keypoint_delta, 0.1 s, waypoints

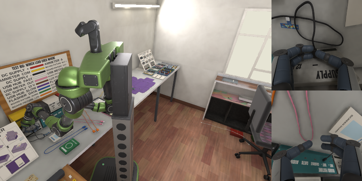R -586 899 1026, -29 96 -1, -4 -2 -100, 19, tips 0 -19 130, 12 17 131, -12 17 131. L -833 917 865, -5 100 6, -73 0 -68, 3, tips 0 5 127, 12 -16 128, -12 -15 131. Base. Camera 1757, 1 50 86, 100 -2 0

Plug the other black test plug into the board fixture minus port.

R499500501500501504499500495t500500500i500500500m500500500 L491498505501500505495500499t500488492i500508497m500514493 B501500500
